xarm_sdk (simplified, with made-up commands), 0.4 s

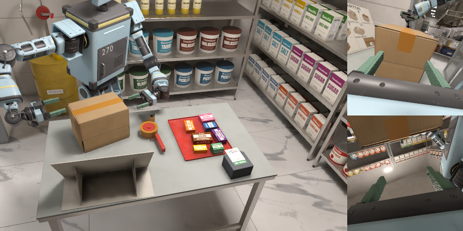R 213 -528 289, 38 92 1, -92 38 -1, 96. L 370 -147 165, -38 -92 -1, -92 38 0, 96. Base. Camera 1246 -1177 1124, -40 68 -61, 84 55 6
right.set_servo_cartesian([213.1, -527.7, 289.1, -48.8, 89.5, 18.7])
right.set_gripper_position(741)
left.set_servo_cartesian([370.2, -147.3, 164.8, -161.3, -89.6, -131.3])
left.set_gripper_position(745)
base.move(0.0, 0.0, 0.0)

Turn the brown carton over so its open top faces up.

right.set_servo_cartesian([216.2, -525.5, 289.6, -49.0, 89.5, 18.7])
left.set_servo_cartesian([373.1, -145.3, 163.9, -183.5, -89.6, -109.0])
base.move(-10.4, -6.4, -1.7)
